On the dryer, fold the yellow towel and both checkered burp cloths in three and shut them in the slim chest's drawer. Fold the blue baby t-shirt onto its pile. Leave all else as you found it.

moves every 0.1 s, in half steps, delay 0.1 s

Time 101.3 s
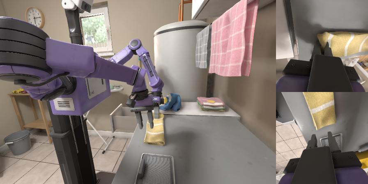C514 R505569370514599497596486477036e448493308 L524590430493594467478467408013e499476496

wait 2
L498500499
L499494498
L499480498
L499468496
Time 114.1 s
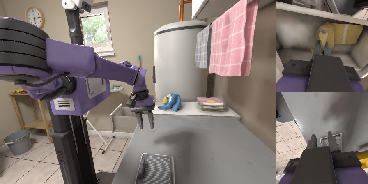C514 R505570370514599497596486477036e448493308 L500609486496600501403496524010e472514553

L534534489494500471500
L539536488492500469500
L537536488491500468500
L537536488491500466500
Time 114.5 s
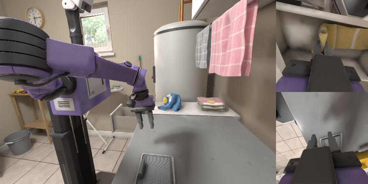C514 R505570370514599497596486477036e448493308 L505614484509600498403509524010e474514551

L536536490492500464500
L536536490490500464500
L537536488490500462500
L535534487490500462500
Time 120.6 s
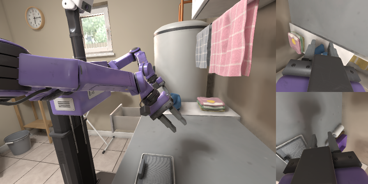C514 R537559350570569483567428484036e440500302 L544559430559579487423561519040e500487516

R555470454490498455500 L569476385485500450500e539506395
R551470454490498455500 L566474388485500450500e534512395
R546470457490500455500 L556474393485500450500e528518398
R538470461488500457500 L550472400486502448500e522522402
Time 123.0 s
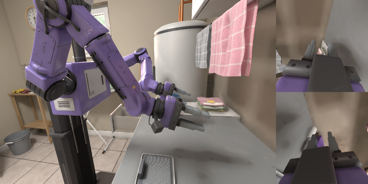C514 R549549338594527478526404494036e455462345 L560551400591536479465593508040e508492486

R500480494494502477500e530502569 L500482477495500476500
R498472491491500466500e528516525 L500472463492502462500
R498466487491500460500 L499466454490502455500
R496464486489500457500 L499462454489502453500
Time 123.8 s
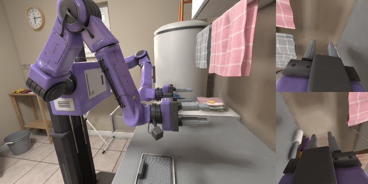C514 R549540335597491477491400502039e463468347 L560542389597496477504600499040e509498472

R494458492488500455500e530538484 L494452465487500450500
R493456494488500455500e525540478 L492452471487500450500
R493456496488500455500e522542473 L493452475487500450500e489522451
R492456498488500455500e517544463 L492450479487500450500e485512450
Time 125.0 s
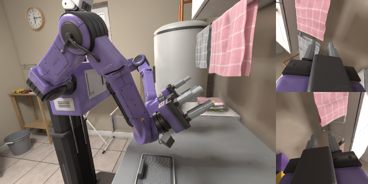C514 R546526333580443481444418513039e468481335 L558526382580443481555582486040e505505458

hold
R512494501500500494500 L511498499500500494497
R526486505498500487495 L521494498498500487494
R543474508494500477500 L538488497495500476500
R557466512492500469491 L550484494492500469496
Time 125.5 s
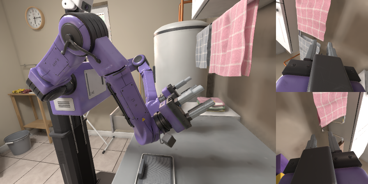C514 R549524334577438482440421514034e469483335 L560525382577439482560579486034e505507456

R557460510492500464500 L552478492492500464500
R554458507491500466500 L548474491492500464500
R546458501493500475500 L540472491
R541460495 L536470492496502484500
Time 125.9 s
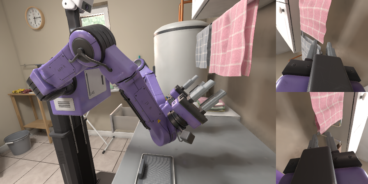C514 R557519335566427484428432517030e474491336 L567522381566427485572568483030e503514451

R537462494 L533468493
R533464493 L531466492
R531464494 L529464494
R525464493 L525462493
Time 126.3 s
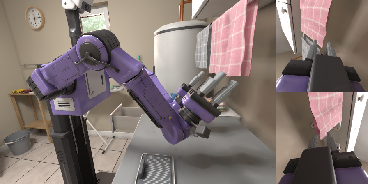C514 R562513334563423485426436518030e475490340 L573518379562423485575564482030e501515448

R518470495 L520466495
R511474497e502484521 L513470498
R506484500e503490518
Re502494513
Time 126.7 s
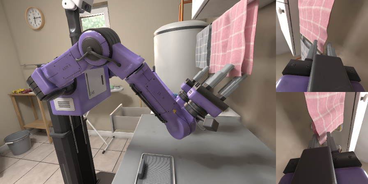C514 R565509333563423485426436518030e475488343 L576513379562423485575564482030e501513448

hold
hold
hold
hold
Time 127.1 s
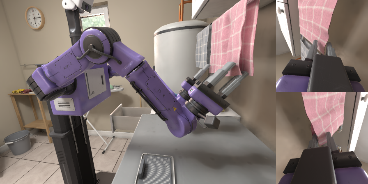C514 R566508333563424485426435518030e475487344 L576512379562423485574564482030e501513448

hold
hold
hold
hold
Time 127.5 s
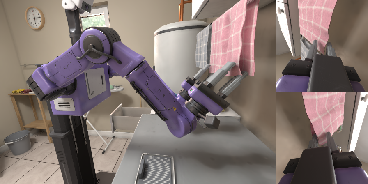C514 R566508333563424485426435518030e475487344 L576512379562423485574564482030e501513448

hold
R498498499500500500490 L500498500500500500490
R498496501500500500490 L500498500500500500480
R498494501500500500490
R498494501500500500490 L498498499500500500490
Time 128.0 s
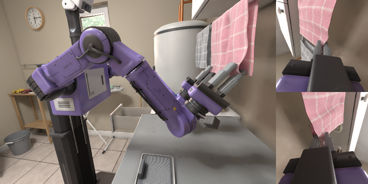C514 R565508333563424485426435518011e475487344 L576512379562423485574564482010e501512448

R498494501500500500495
R498494501500500500495
hold
hold
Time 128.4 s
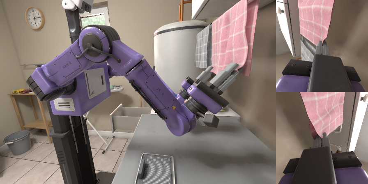C514 R565507333563424485426435518007e475486344 L576512379562423485574564482002e501512448

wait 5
R498502499501500504500 L499502502501500504500
R496506501504500509500 L498504501503500511500
R493510502506500516500 L495506503505500518500
R489512503506500523500 L491508504505500524500
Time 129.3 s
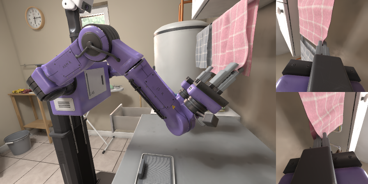C514 R565508333565425485427433517007e474484344 L576512379565425484573567482002e501510449

R487514502506500529500 L489510503506500529500
R487514502508500531500 L487510502508500531500e507448527
R487516502508500531500 L487510502508500531500
R489514503508502531500 L487510502508500531500
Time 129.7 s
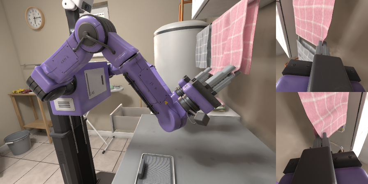C514 R563510334575436483438423515007e471477347 L574514379575436482562577485002e502502452

R489514503508502531500 L489510503508500531500
R489514503508502531500 L489510503508500531500
R487512502509500532500 L491508504509500532500
R489512503509500532500 L489508503509500534500
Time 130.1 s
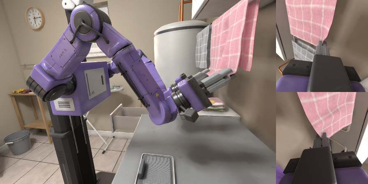C514 R561512334584449480451414512007e467470352 L572515379584449480549586488002e502495456

R489510501509500532500 L489508503509500534500
R491510502508500531500 L489508503507500533500
R491510502508500531500 L491508502508500531500
R491510504507500533500 L491506502508500531500
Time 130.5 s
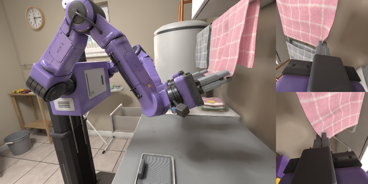C514 R560514335592467478467406508007e462464358 L571517380592467478532594492002e500488459

R489510501509500534500 L491506502509500532500
R489510503509500534500 L491506502509500532500e495468526
R489510503509500532500 L491506504509500534500
R491510504508502531500 L491506504507500533500
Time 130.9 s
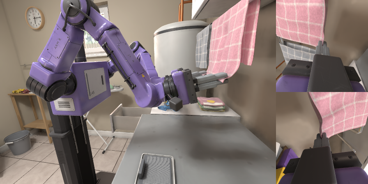C514 R558515335596484477484401504005e456458363 L569518380596483477516599497002e499483462

R491510502508502531490 L489506503507500533500
R489510501507500533500 L489506503507500533500
R487510500509500534500e454472501 L487506502508500531500
R485510500509500534500e441472439 L487506502509500532500
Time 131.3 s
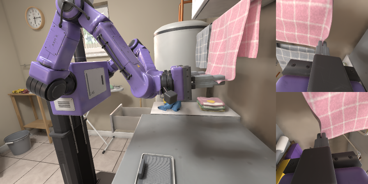C514 R557517335597498477498400501002e450454367 L568519381597499477501600500002e498479466

R484510504509500532500e439474424 L484506504509500532500
R484508504509500532500e440478428 L484506504509500534500
R484506506508498531500e447482460 L480506503507500533500
R481504507507500533500e452484478 L482504505507500533500
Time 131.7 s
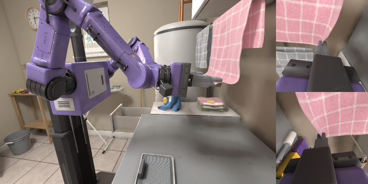C514 R555518335596515476515401496002e442451357 L566520381596516477485599504002e497476469

R479504508507500533500e455484489 L479504507507500533500
R477504508509500534500e459486498 L479502507508500531500
R477504508509500532500e463486506 L476502505508500531500
R476504505509500532500e466488511 L474502505508500531500
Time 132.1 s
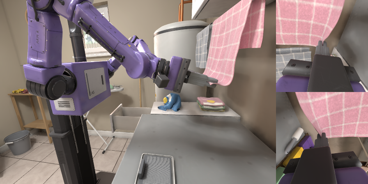C514 R552519336592532477531405493002e435448356 L563520382592532478469595507002e496474472

R477502506508500529500e469492493 L476500505508500529500
R479500507505500524500e468500459 L479500507507500527500
R481500507507500521500e466512415 L482498505506500523500
R480502505506500523500e464524386 L480500505506500523500
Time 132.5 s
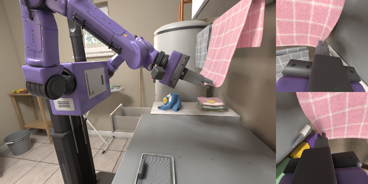C514 R548519337586545478544411489002e431448352 L559520383586546479455589511002e496473474

R476506505507500527500e465532384 L476498503507500525500
R469506506509498534500e469534399 L471498506508500529500
R466506511508498536500e474534417 L468496509508500531500
R463502514510498536500e480532434 L466494511507500533500
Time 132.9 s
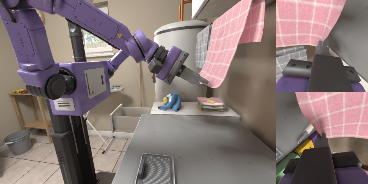C514 R545519337580556480555417486002e426452336 L556520383580557481444582514002e496472475

R460500515508498536500 L463492512507500533500
R458494515509498534500 L460488509507500533500
R456488514509498534500 L458484509507500533500
R454480514509498534500e488518469 L454476509509500532500
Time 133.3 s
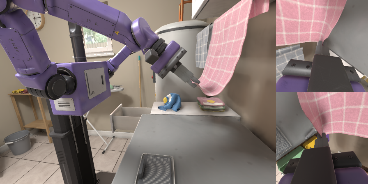C514 R540519339569570483568429483002e423456329 L550519385569571483431571516002e496472476

R452472515509500534500e489516472 L452472513509500532500
R449468517509500534500e491516472 L448466514509500532500
R447464516509500534500e493512479 L448464514509500534500
R444462515509500534500e494510486 L444460513507500533500
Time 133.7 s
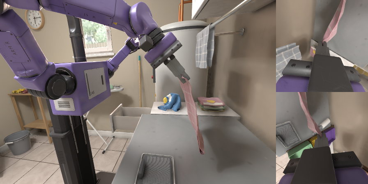C514 R533515341557581486579442481002e422458325 L543515386556581487421558519002e494470476

R442460514509500534500e495508490 L442460514507500533500
R442458514509500534500e495504494 L442460514508500531500
R441458516509500534500e499502498 L441460516509500532500
R439460516508500531500e497502495 L439462516508500529500
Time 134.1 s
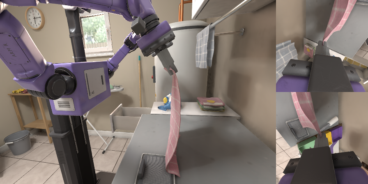C514 R524509343542590490588457479002e421459323 L535509388542590490412543521002e492468475

R437462515506500529500e496506493 L437464515508500529500
R435464515505500524500e494510486 L435466516507500525500
R435466516504500522500e491514481 L435464516506500523500
R431468515505502520500e490518476 L430466517505500518500
